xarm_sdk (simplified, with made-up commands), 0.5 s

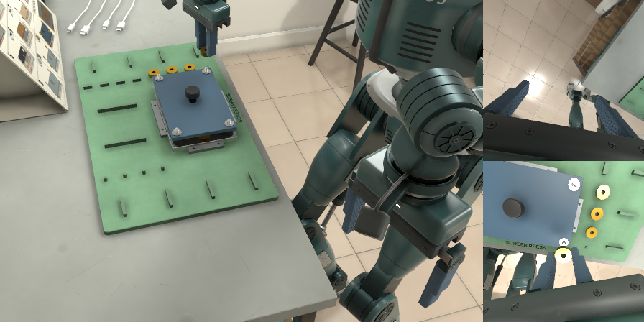R 264 -379 118, 0 0 -100, 7 -100 0, 27. L 489 343 319, 0 0 -100, 0 -100 0, 110. Base. Camera 864 553 842, -44 -57 -70, -81 58 3
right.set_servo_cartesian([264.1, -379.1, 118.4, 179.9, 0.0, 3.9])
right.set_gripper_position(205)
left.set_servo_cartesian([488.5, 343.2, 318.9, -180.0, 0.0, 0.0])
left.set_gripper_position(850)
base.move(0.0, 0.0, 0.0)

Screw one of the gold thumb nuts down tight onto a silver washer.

right.set_servo_cartesian([263.9, -380.4, 93.6, 179.9, 0.0, 3.3])
right.set_gripper_position(3)
left.set_servo_cartesian([488.5, 343.3, 318.9, -180.0, 0.0, 0.0])
